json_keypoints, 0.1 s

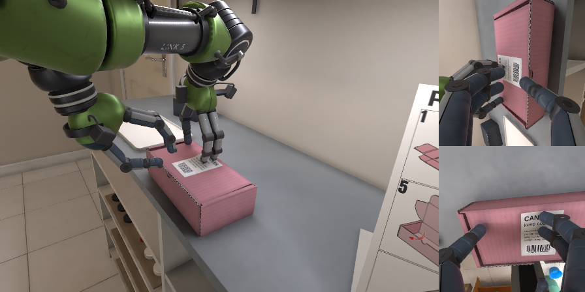R 546 31 81, 1 1 -100, -4 -100 -1, 72, tips 0 -45 146, 12 45 147, -12 44 147. L 443 -9 108, 78 -18 -60, -58 14 -80, 20, tips 0 19 146, 12 -18 146, -12 -18 146. Base. Camera 277 -385 313, 56 71 -42, 80 -60 5
{"right": {"points": [545.1, 30.4, 200.7, 548.4, 77.4, 81.0, 544.4, -14.8, 80.3], "thumb": [0.0, -44.9, 145.7], "index": [11.5, 44.7, 146.6], "middle": [-11.5, 44.2, 146.9]}, "left": {"points": [349.5, 13.0, 179.9, 431.8, -6.0, 92.4, 454.9, -11.5, 124.5], "thumb": [0.0, 19.2, 145.6], "index": [11.5, -17.7, 146.5], "middle": [-11.5, -17.8, 146.1]}, "base": [0.0, 0.0, 0.000]}

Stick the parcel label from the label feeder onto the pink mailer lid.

{"right": {"points": [545.7, 27.0, 206.2, 547.5, 76.2, 87.5, 544.0, -15.6, 85.0], "thumb": [0.0, -45.1, 145.8], "index": [11.5, 44.4, 147.7], "middle": [-11.5, 43.7, 146.5]}, "left": {"points": [329.9, 56.7, 185.6, 415.6, 37.7, 101.4, 437.3, 32.2, 134.2], "index": [11.5, -18.7, 146.4], "middle": [-11.5, -17.1, 146.2]}, "base": [0.0, -0.1, 0.000]}
